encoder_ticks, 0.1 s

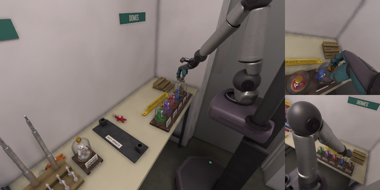R joints -22 13 -31 133 -12 -1 35, 449 -39 1048, 5 12 -99, 90 -43 0, 16, tips 15 31 125, 24 61 125, 6 61 126, -10 41 61, -21 40 55. Torso joints 777. Base. Camera -43 797 1499, 62 -57 -54, -68 -73 0
1794,2191,1700,3565,1909,2034,2442,16,15,31,125,24,61,125,6,61,126,-10,41,61,-21,40,55,777,0,0,2048

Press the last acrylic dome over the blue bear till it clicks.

1846,2287,1751,3578,1923,1928,2453,0,16,37,123,24,58,125,6,59,125,-10,41,61,-21,40,55,777,0,0,2048
